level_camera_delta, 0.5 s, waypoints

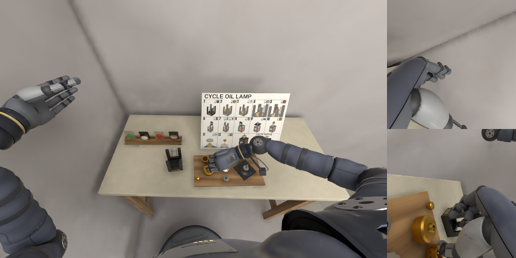R 87 628 297, -48 83 30, -77 -23 -60, 26, tips 15 19 124, 15 76 126, 6 44 74, -10 40 66, -21 39 60. L -306 212 324, 63 -2 78, 72 -37 -59, 96, tips 15 12 123, 21 -106 124, 4 -106 125, -13 -107 122, -28 -104 102. Camera 708, 0 78 63, 100 0 0

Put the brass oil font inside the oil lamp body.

R493538504501499500501t500500500i501499499m500500500r500500500l501500500 L500500500
